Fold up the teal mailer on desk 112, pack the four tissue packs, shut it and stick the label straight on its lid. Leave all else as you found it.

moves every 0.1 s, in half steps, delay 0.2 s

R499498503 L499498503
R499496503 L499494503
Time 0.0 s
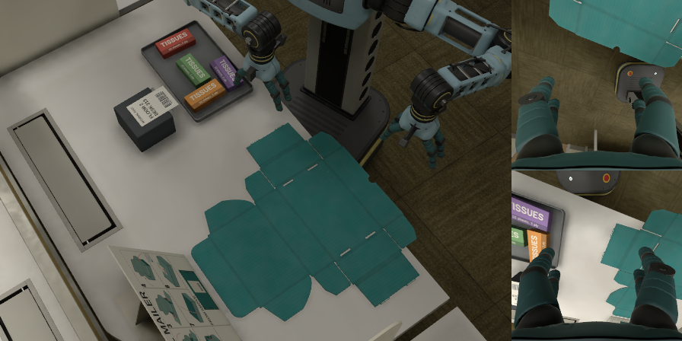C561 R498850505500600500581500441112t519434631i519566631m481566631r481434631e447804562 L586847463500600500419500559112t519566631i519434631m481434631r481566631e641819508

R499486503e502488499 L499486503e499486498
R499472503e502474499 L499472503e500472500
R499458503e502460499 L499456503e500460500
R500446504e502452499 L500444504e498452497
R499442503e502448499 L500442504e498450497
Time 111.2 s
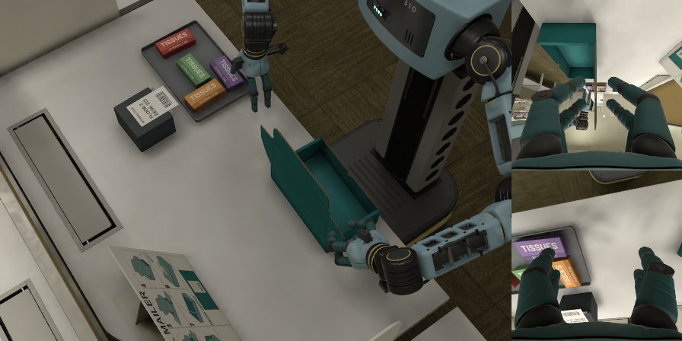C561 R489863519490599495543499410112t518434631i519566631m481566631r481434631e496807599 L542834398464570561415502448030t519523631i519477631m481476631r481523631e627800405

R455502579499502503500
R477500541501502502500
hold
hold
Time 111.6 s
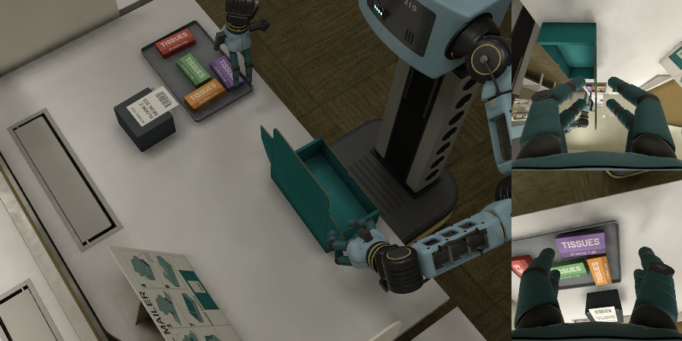C561 R477864538488599494542499409112t518434631i519566631m481566631r481434631e501790614 L542834399464571561415502448030t519523631i519477631m481476631r481523631e627800405

hold
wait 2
L504498502
R503500501 L505498501
hold
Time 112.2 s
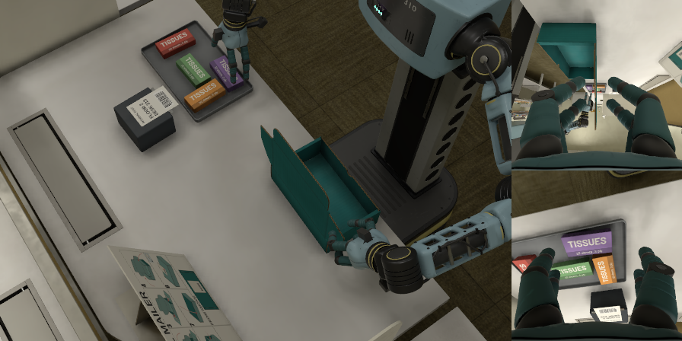C561 R476864540487599494541500409112t518434631i519566631m481566631r481434631e501788614 L542834398464571561415502448030t519523631i519477631m481476631r481523631e627800405

L504500502
hold
hold
hold
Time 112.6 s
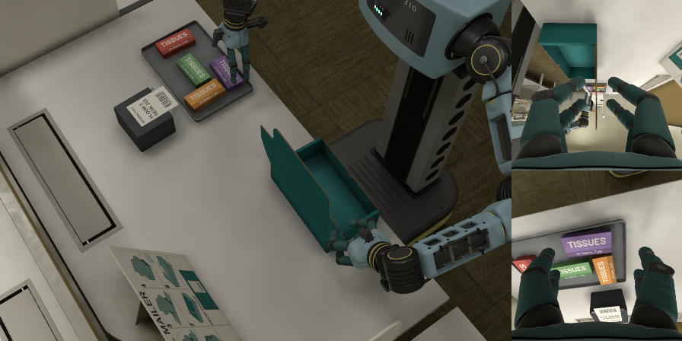C561 R477864540487599494541500409112t518434631i519566631m481566631r481434631e501788614 L543834399464571561415502448030t519523631i519477631m481476631r481523631e628799405

R503500501499500498500
R509500495495496496500
R520502486491490489500
R534502474484484484500
R545500458474478475500
R555494443464472470500
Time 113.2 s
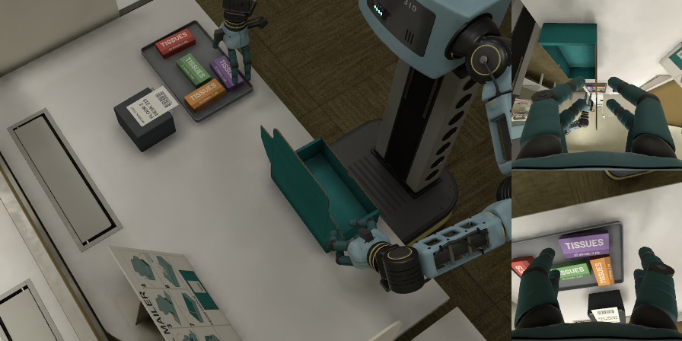C561 R478864539490599492543497410112t518434631i519566631m481566631r481434631e501788615 L543835399464571561415502448030t519523631i519477631m481476631r481523631e628799405

R561484429452470468500
R563468416441470469500
R552450406429476472500
R534432398419484479500
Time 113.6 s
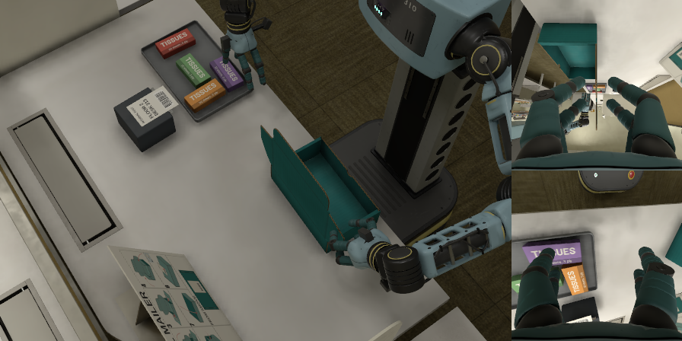C561 R486864531506597477553477418112t518434631i519566631m481566631r481434631e501788615 L543835399464571561415502448030t519523631i519477631m481476631r481523631e628799405

R503416397413496490500
R469408405410512500500
R427406420417532513500e502492503
R386418445431552524500e502490503
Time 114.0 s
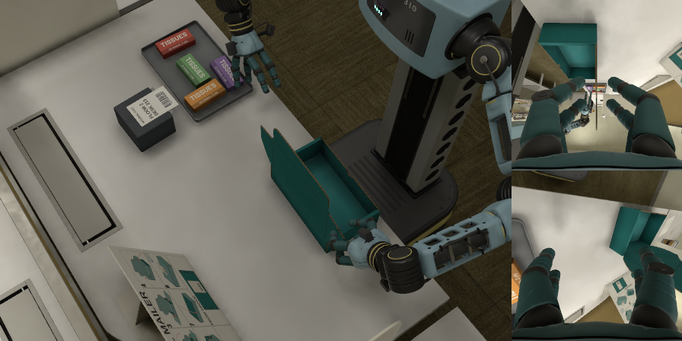C561 R494852511525573437556436448112t518434631i519566631m481566631r481434631e502788615 L543835399464571561415502448030t519523631i519477631m481476631r481523631e628799405

R351440477451568530500e502494503
R339472509473578529500
R359502532495584515500e503506501
R400530546512584493500e502508499
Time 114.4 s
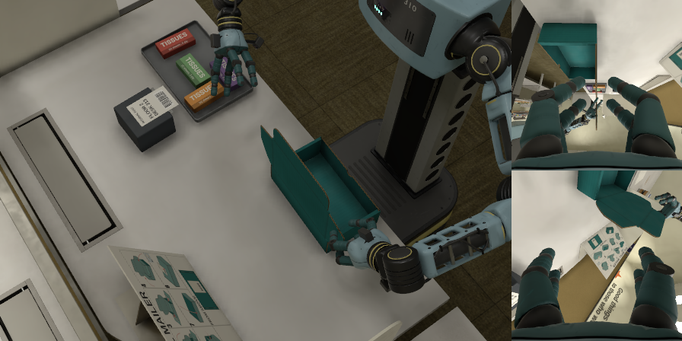C561 R477837499500540408554423466112t518434631i519566631m481566631r481434631e503787616 L543835399464571561415502448030t519523631i519477631m481476631r481523631e628799405

R447566560532576475500e499506498
R488596576553560468500e498508497
R512610590574536476500e497512495
R523608597586508485500
